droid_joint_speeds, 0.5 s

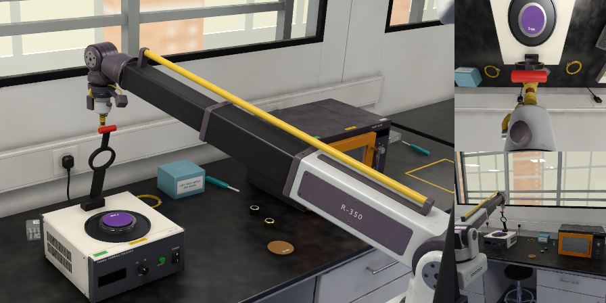R joints -14 102 212 235 0 -102 0, 932 213 363, 0 0 -100, -24 97 0, 40. Torso joints 663. Camera -461 1000 954, 70 -61 -37, -64 -77 6

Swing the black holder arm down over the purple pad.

[-0.05, -0.12, -0.102, -0.103, 0.00, 0.12, 0.05, 0.00, 0.000]
